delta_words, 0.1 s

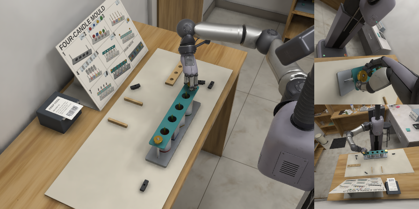R 127 937 1004, 0 100 -1, 11 -1 -99, 33, tips 12 16 104, 20 62 106, 6 62 105, -8 34 55. Base. Camera 1063, 0 72 69, 100 0 0

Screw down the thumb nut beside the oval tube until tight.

R right 0 tipaway 0 close 2t500502500i500497500m500497500r500500500 B500500500
